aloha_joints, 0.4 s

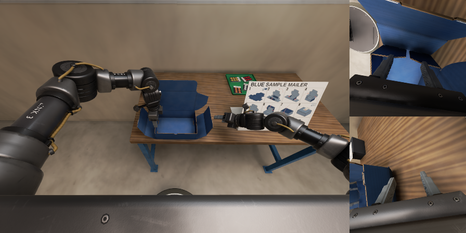R joints 39 54 -64 101 -29 -19 -64, 562 -272 78, 55 44 -71, -1 -85 -53, 58. L joints 83 10 -108 77 -70 -3 67, 548 108 86, 0 0 -100, 100 -1 0, 65. Torso joints 845. Base. Head 0 54. Camera 121 0 711, 59 0 -81, 0 -100 0
[1.441, 0.183, -1.876, 1.344, -1.224, -0.054, 1.161, 0.59, 0.685, 0.950, -1.113, 1.760, -0.504, -0.330, -1.126, 0.53, 0.845, 0.000, 0.000, 0.000, -0.001, 0.944]

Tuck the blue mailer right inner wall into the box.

[1.434, 0.179, -1.880, 1.327, -1.216, -0.048, 1.147, 0.59, 0.689, 0.939, -1.131, 1.761, -0.458, -0.281, -1.089, 0.73, 0.844, 0.000, 0.000, 0.000, -0.004, 0.944]
